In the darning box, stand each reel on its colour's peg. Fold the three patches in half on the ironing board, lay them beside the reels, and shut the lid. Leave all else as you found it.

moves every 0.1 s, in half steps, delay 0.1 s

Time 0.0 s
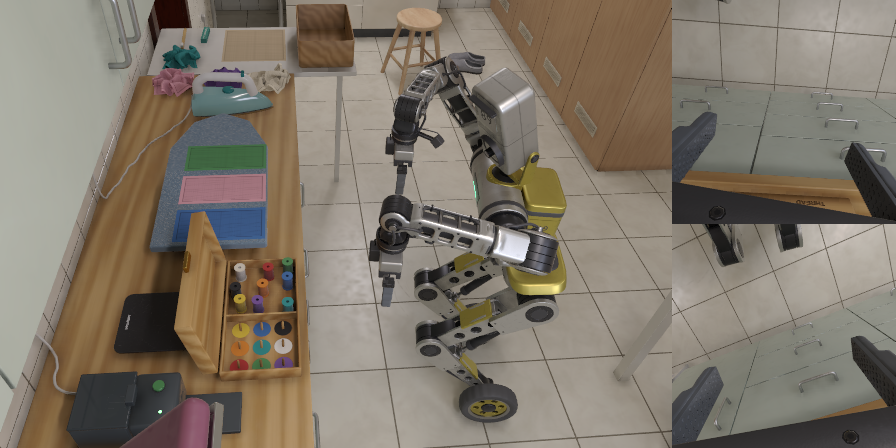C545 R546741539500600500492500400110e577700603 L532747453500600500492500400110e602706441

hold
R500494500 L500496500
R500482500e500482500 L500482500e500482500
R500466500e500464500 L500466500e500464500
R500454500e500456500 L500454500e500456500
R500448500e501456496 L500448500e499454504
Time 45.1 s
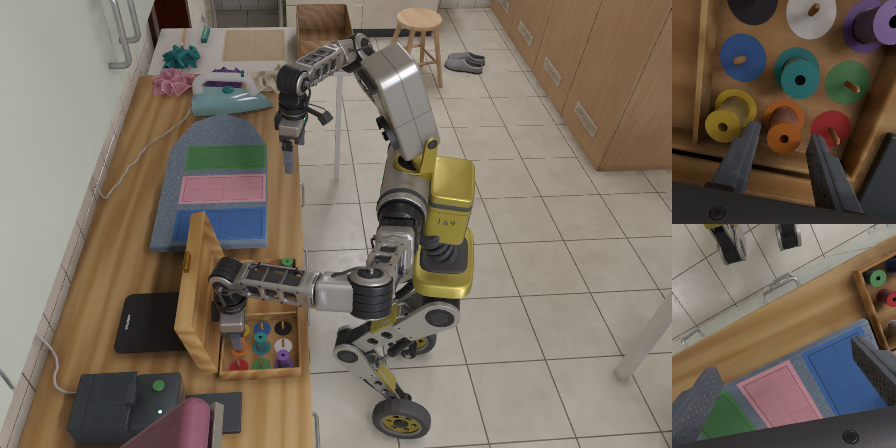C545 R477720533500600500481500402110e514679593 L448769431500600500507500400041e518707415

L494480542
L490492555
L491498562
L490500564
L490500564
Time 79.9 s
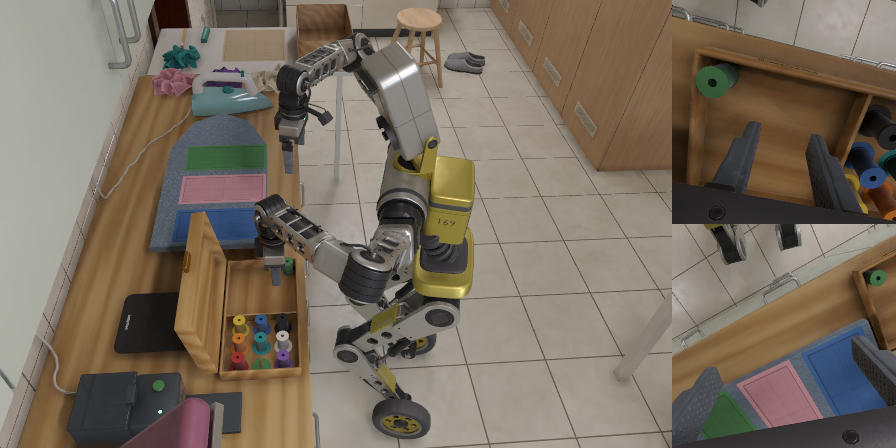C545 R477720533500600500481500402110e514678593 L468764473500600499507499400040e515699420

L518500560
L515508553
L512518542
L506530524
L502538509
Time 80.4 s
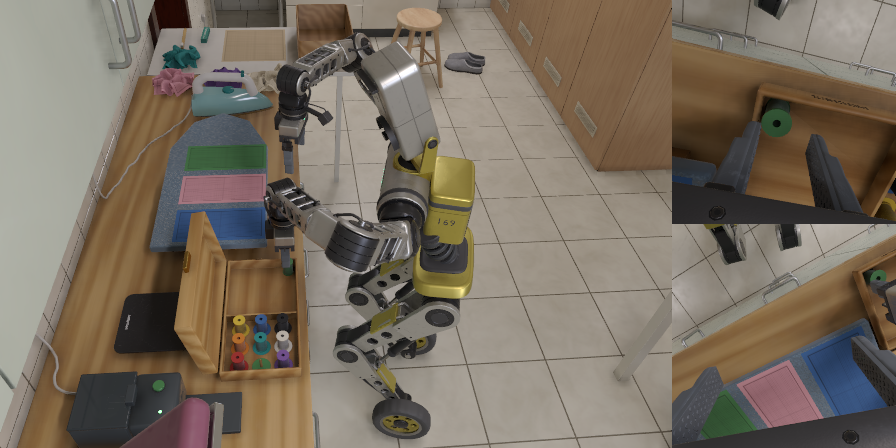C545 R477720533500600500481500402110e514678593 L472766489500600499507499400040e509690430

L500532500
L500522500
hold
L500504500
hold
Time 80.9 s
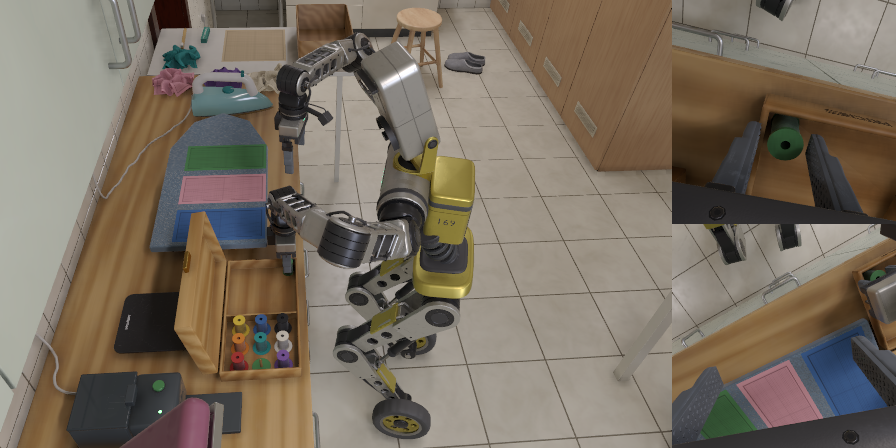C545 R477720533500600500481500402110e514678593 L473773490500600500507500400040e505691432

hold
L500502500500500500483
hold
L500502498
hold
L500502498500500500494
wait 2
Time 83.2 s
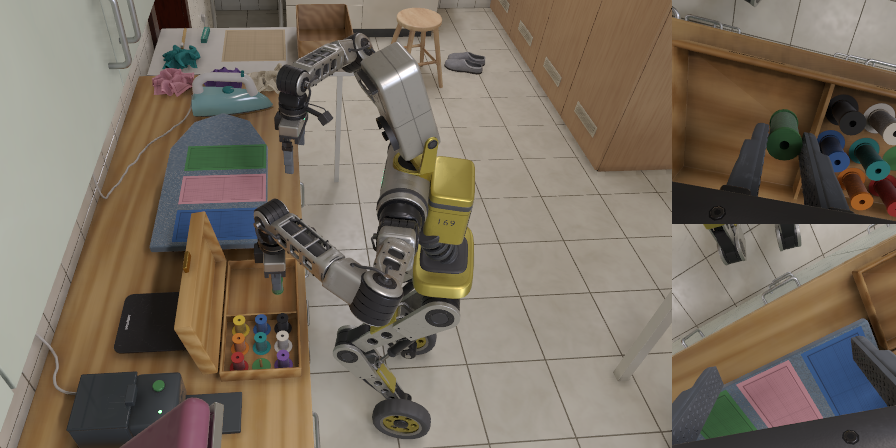C545 R477720533500600500481500402110e514679593 L468759461500600501507501400027e521709413

L490500434
L490500434e514544485
L488500433e519522490
L488500433e524498496
L488500433e529474501
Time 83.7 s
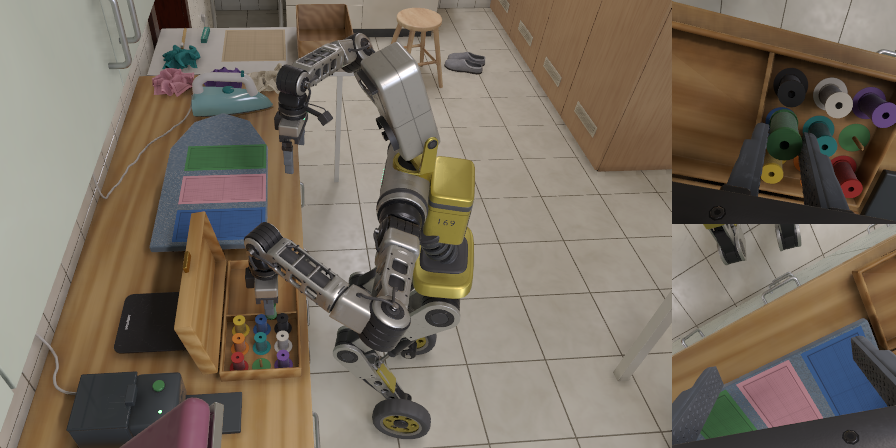C545 R477720533500600500481500402110e514679593 L465759443500600501507501400027e525722408

L490498432e529476501
L490498434e518488500
L487500435
L489502437
L492510451
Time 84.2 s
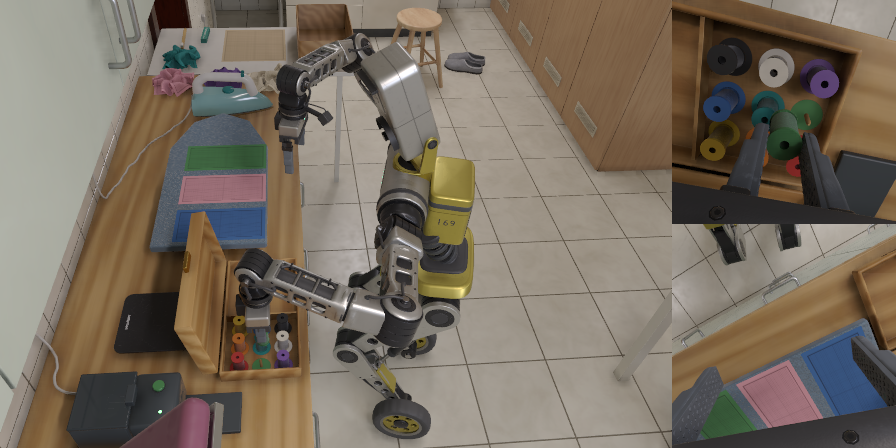C545 R477720533500600500481500402110e514679593 L462759425500600501507501400027e531718408

L495518470
L497522487
L499518496
L500512500
hold
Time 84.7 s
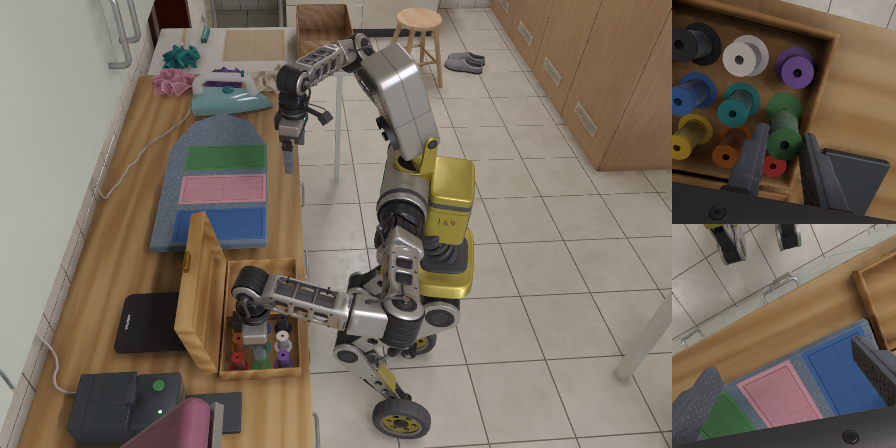C545 R477720533500600500481500402110e514679593 L462764419500600500507500400027e532718407

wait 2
L500502500
L500506500
L500512500
L500514500
L500516500
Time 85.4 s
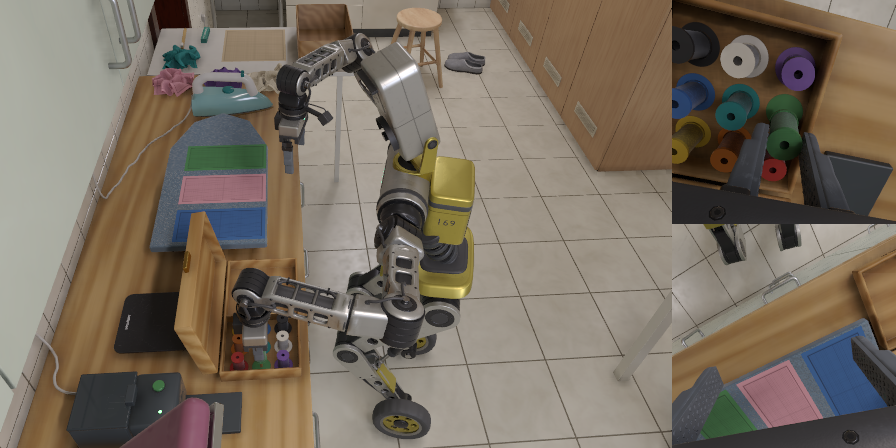C545 R477720533500600500481500402110e514679593 L462765419500600500507500400027e532718407

L500520500
L500520500
L500520500
L500516500
L500514500
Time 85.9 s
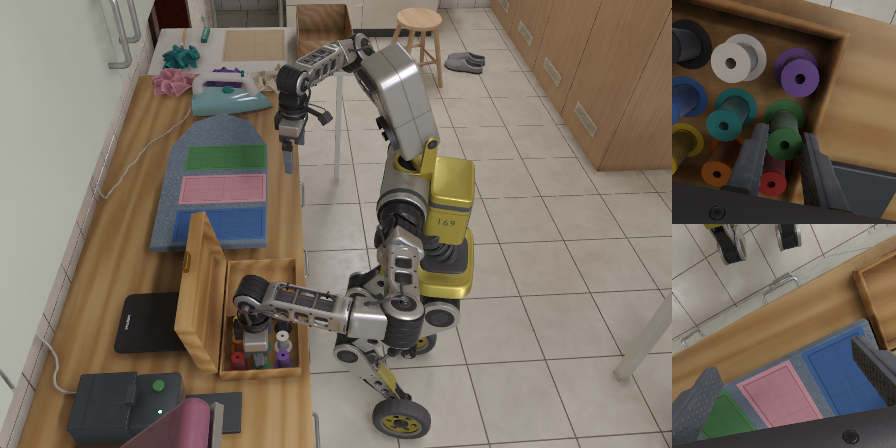C545 R477720533500600500481500402110e514679593 L462770419500600500507500400027e533718407

L500510500
L500506500
L500504500
hold
hold
L500500500500500500513
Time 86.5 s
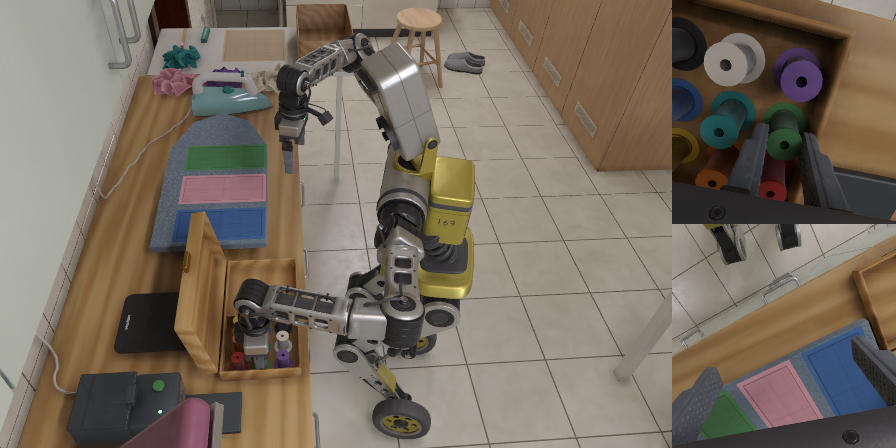C545 R477720533500600500481500402110e514679593 L462773419500600500507500400027e533719407

hold
hold
hold
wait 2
L500488500
L500474500
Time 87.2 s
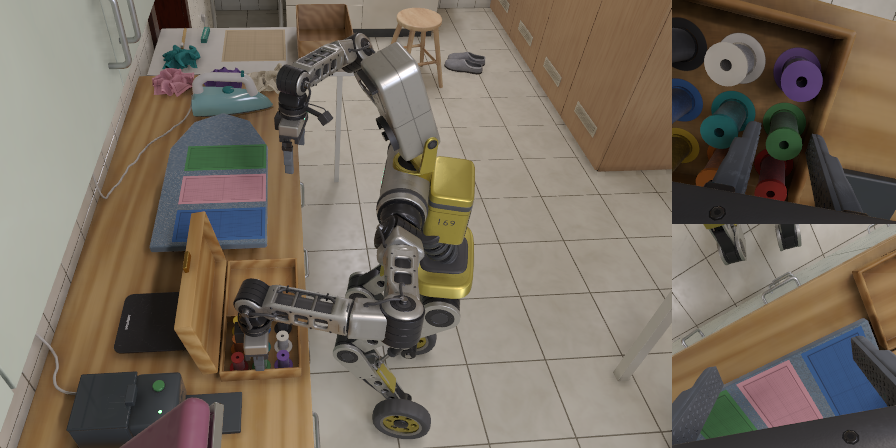C545 R477720533500600500481500402110e514679593 L462773419500600500507500400040e533719407

L502460500
L503450503
L511446505
L522450510
L535452515
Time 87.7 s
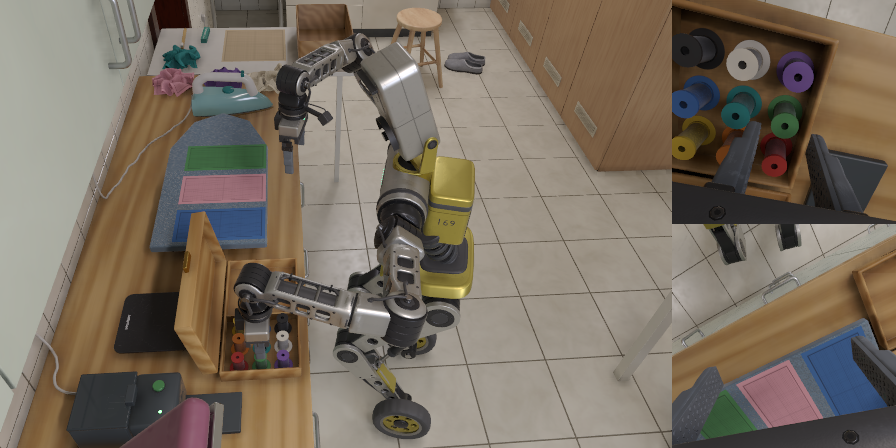C545 R477720533500600500481500402110e514679593 L463760420500600500507500400040e533717408

L543456519
L546460522
L546462522e540466512
L541464518e539458518
L533470515e531468516
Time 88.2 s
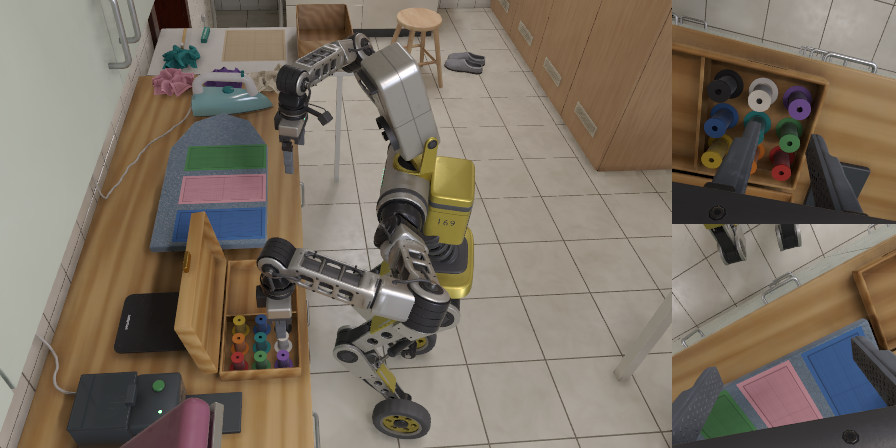C545 R477720533500600500481500402110e514679593 L475749426500600500507500400040e543710410

L524478512
L516486508
L510494502
hold
L500500500
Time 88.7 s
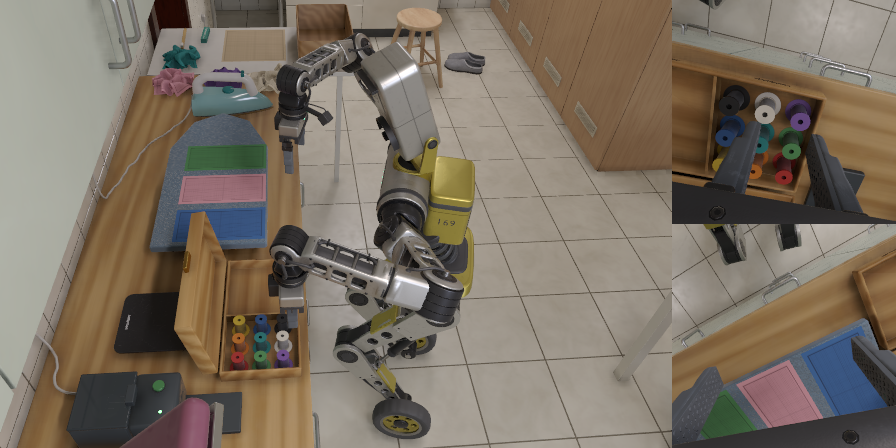C545 R477720533500600500481500402110e514679593 L480745428500600500507500400040e549705412

hold
B500500501
B500500508
B500500522
R500500498 B500500537
L500500498 B500500550
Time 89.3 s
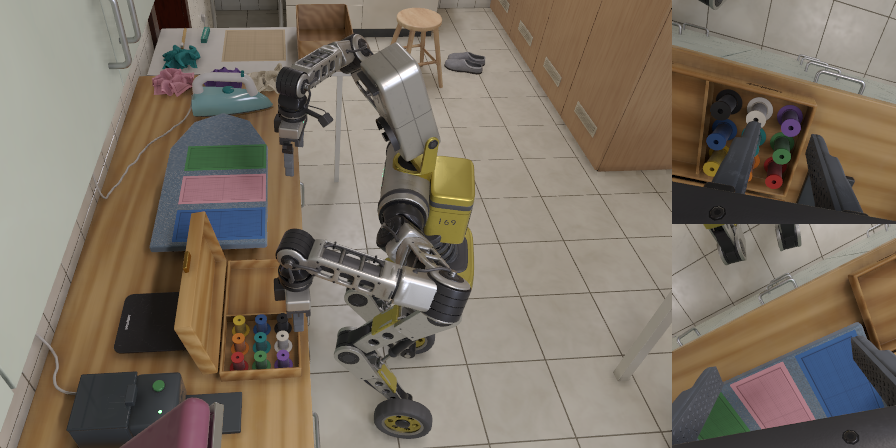C545 R477720529500600500486500401110e513679591 L484745425500600500512500401040e552705412

R500500498 L502500499 B500500560
L502500499 B500500568
B500500571
B500500570
B500500566
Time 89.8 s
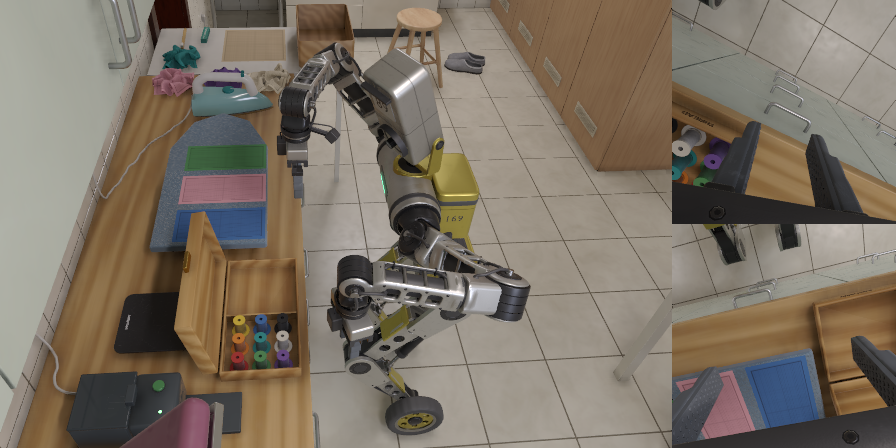C545 R480720508500600500510500401110e500679578 L513745409500600500535500406040e580706413

R500500500 B500500558
B500500547
B500500534
B500500520
R500500502 L498500501
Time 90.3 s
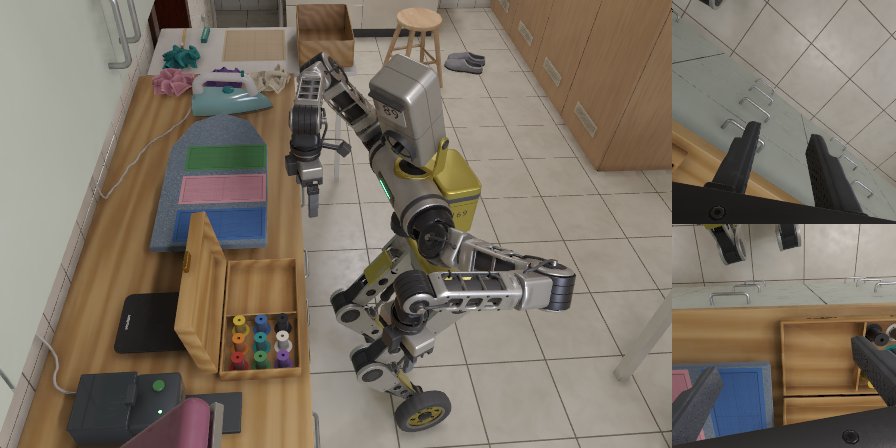C545 R486720494500600500528500404110e492679565 L536745402499600500552500414040e604706419

L496500501
hold
hold
R500500500
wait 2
R500504500 L500504500
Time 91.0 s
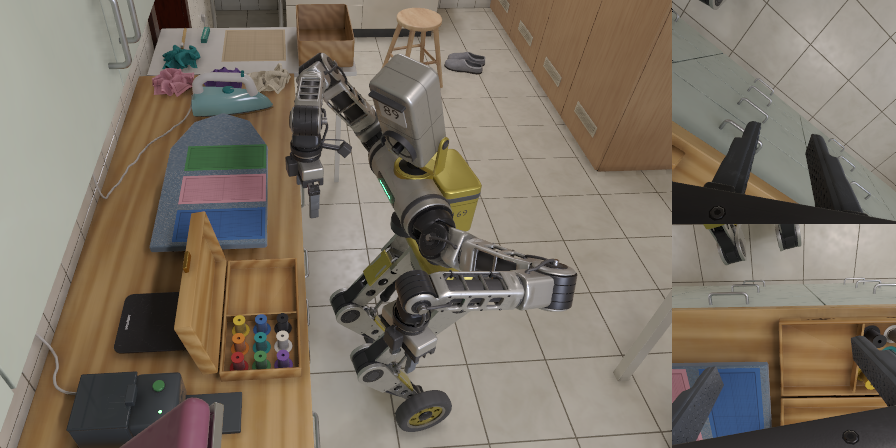C545 R486720494500600500528500404110e492679564 L536745402500600500552500415040e604705419

R500514500e500514500 L500514500e500514500
R500528500e500530500 L500528500e500530500
R500542500e500540500 L500542500e500540500
R500552500e498544501 L500552500e502544500
R500550500e498544501 L500550500e502546500
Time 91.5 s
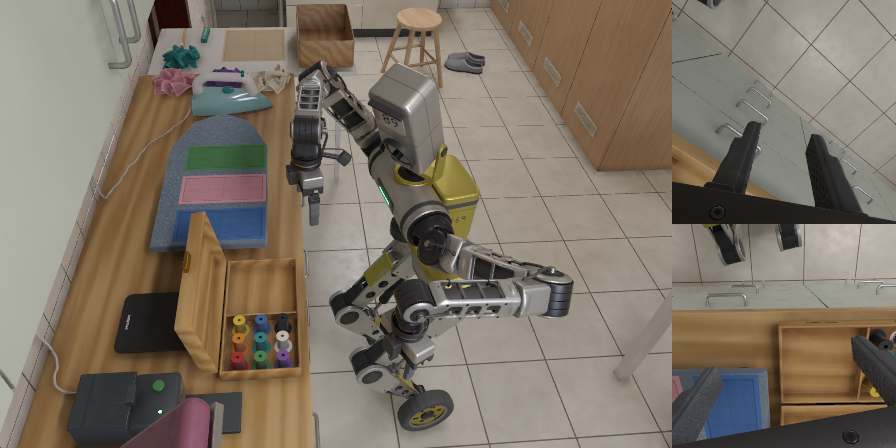C545 R486727494500600500528500404110e492684564 L536752402500600500552500415040e604711419

R500544500e498542500 L500544500e500544500
R500538500e500540500 L500538500e500540500
R500540500e500540500 L500540500e500540500
R500538500e500540500 L500538500e500540500
R500536500e502540500 L500536500e500540500
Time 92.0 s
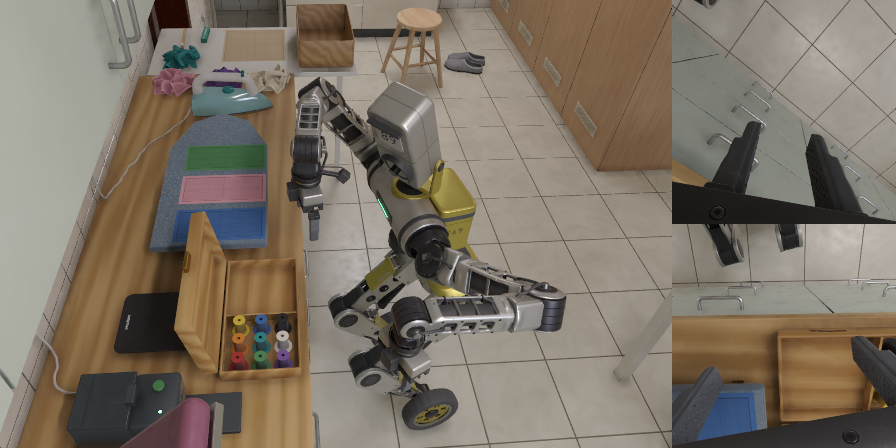C545 R486740494500600500528500404110e491696564 L536764402500600500552500415040e605723419

R500528500e505538497 L500528500e498536501
Re505522497 Le498520501
hold
L500500500
hold
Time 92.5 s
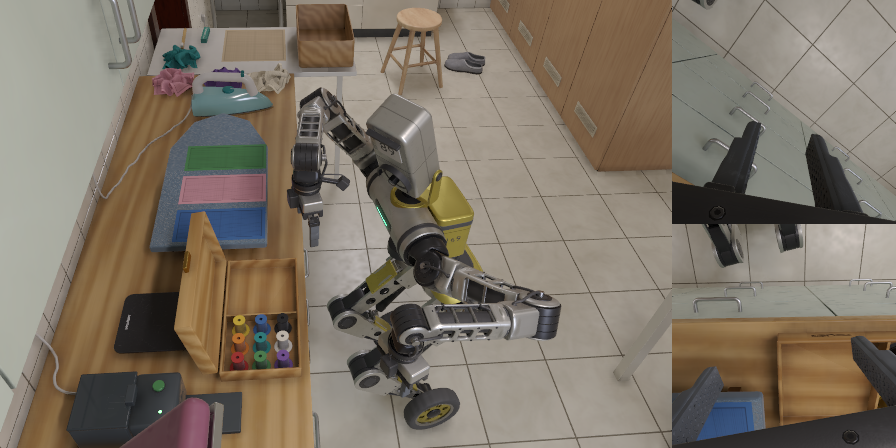C545 R486744494500600500528500404110e492703564 L536768402500600500552500415040e604730419

hold
R493502511500506500500
R484500523500514500500
R475498535500522500500
R468498544500528500500
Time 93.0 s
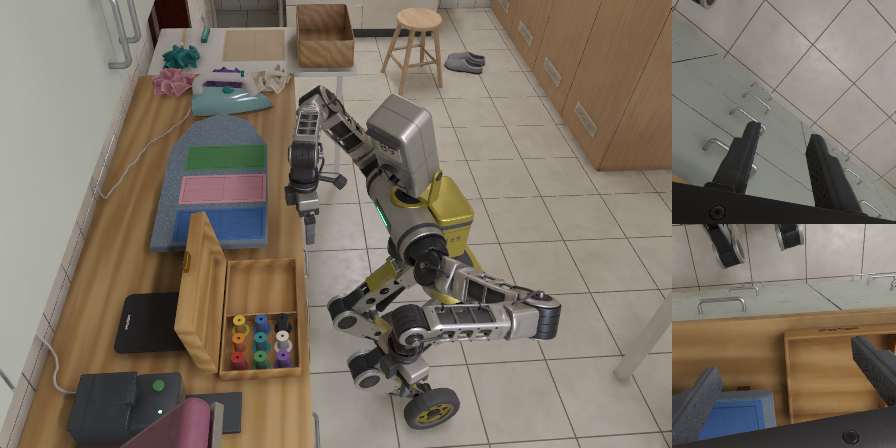C545 R484744497500600500521500402110e491703566 L536769402500600500552500415040e604730419

R463498550500532500500
R460498554500534500500
R459498556500536500500e501496546
R459498556500536500500e505496545
R462498554500534500500e502498542
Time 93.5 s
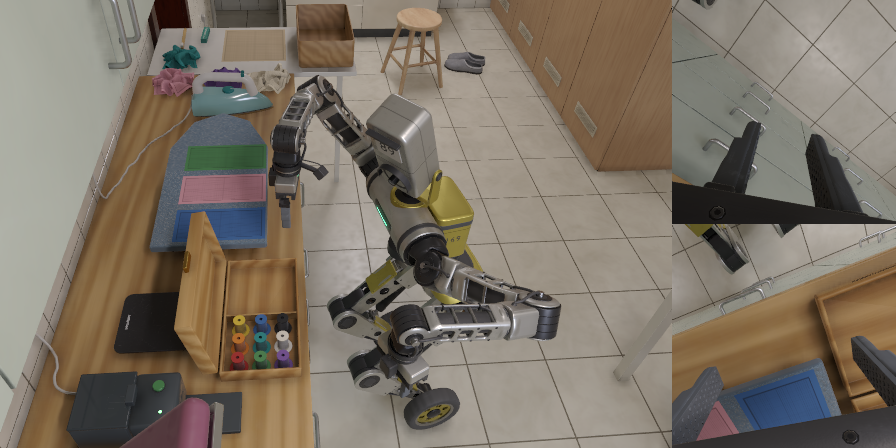C545 R473743511500600499490500401110e489702579 L536769402500600500552500415040e604730419

R460498554502534500500
R459496556502536500500
R459498556500536500500
R459498556500534500500
R460498554500534500500e505502530
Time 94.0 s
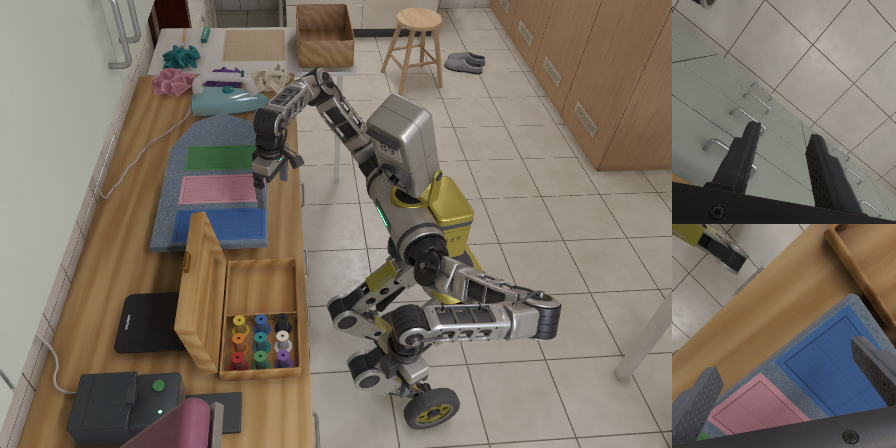C545 R462743526500600499458500409110e489703590 L536769402500600500552500415040e604730419

R460498554500534500500
R459496556500536500500
R459498556502536500500
R459498556502534500500
R460498554500534500500e503504519
